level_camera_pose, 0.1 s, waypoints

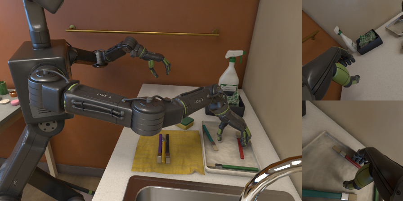R 318 542 720, -1 100 0, 99 1 -14, 70, tips 15 4 124, 21 88 125, 4 89 126, -12 88 122, -27 88 110. L 58 416 1112, 35 94 0, -94 35 1, 41, tips 15 -19 124, 21 -75 125, 4 -75 125, -13 -76 122, -28 -77 109. Base. Camera 1483, 0 46 89, 100 0 0
R579636430499600500599501486070t500500500i500500500m500500500r500500500l500500500 L514604528535594500406535501041t500500500i500500500m500500500r500500500l500500500 B500500500

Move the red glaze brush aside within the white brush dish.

R580635430499600500599501486062t501507500i500495500m501500500r500499500l499501499
